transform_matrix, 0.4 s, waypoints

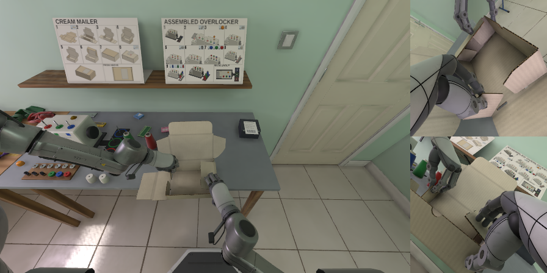R 409 -24 833, 56 20 -81, 76 27 59, 67, tips 12 10 134, 24 94 135, 6 92 135, -11 87 131. L 503 170 829, 26 -1 -97, -3 100 -2, 0, tips 18 -44 134, 24 -58 135, 4 -56 134, -11 -55 129. Base. Head 0 46. Camera 133 0 1448, 70 0 -72, 0 -100 0
right matrix: -0.335 0.760 0.557 0.409 0.942 0.269 0.199 -0.024 0.002 0.591 -0.806 0.833; gripper: 0.067; thumb: 0.012 0.010 0.134; index: 0.024 0.094 0.135; middle: 0.006 0.092 0.135; ring: -0.011 0.087 0.131
left matrix: -0.966 -0.029 0.257 0.503 -0.032 0.999 -0.009 0.170 -0.256 -0.017 -0.966 0.829; gripper: 0.000; thumb: 0.018 -0.044 0.134; index: 0.024 -0.058 0.135; middle: 0.004 -0.056 0.134; ring: -0.011 -0.055 0.129
base: 0.000 0.000 0.000
head: 0.002 0.801

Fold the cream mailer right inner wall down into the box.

right matrix: -0.336 0.762 0.553 0.410 0.942 0.272 0.197 -0.023 0.000 0.587 -0.809 0.833; gripper: 0.065; thumb: 0.011 0.010 0.134; index: 0.024 0.093 0.135; middle: 0.006 0.091 0.135
left matrix: -0.970 -0.033 0.240 0.495 -0.036 0.999 -0.010 0.172 -0.240 -0.018 -0.971 0.818; thumb: 0.020 -0.081 0.114; index: 0.020 -0.035 0.123; middle: 0.006 -0.045 0.128; ring: -0.011 -0.053 0.129
